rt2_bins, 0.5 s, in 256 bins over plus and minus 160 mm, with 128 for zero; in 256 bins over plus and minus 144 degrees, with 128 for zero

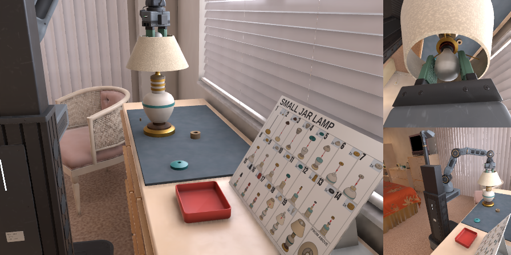R 241 -446 383, 0 0 -100, 59 -81 0, 44. Base. Camera -1107 -350 498, 93 -16 -33, -17 -99 0

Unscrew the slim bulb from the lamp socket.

0 128 128 129 128 128 185 146 128 128 128
